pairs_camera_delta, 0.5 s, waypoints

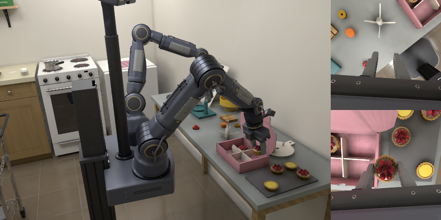R 400 167 1282, 28 83 47, 47 31 -83, 45. L 233 -69 1564, 24 93 29, -43 36 -83, 30. Base. Camera 786, -5 -92 -38

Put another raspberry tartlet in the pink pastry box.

R: position x=-52 y=-17 z=+47 rotation rx=+0.7 ry=+7.6 rz=+3.2 grip=-2 | base forward=+0 left=+1 turn_left=+0.0
